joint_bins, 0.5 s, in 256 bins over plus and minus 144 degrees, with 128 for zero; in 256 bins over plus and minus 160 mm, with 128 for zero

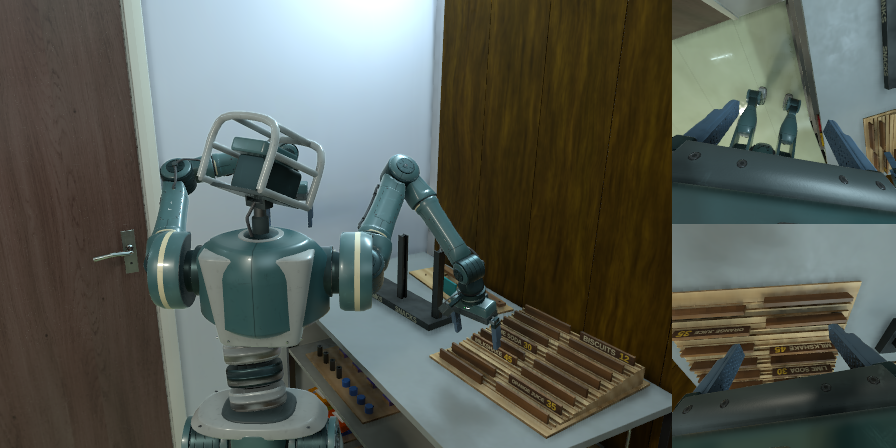R joints 125 14 109 134 100 50 75, 182 -524 140, 18 -18 -97, 71 70 0, 110. L joints 120 11 -92 83 -61 97 -106, 416 -12 369, 0 0 -100, 0 -100 0, 110. Torso joints 400. Base. Camera -1215 -236 918, 95 5 -32, 5 -100 -1

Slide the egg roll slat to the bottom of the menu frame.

128 128 128 128 128 128 128 255 128 128 128 128 128 128 128 255 128 123 105 132
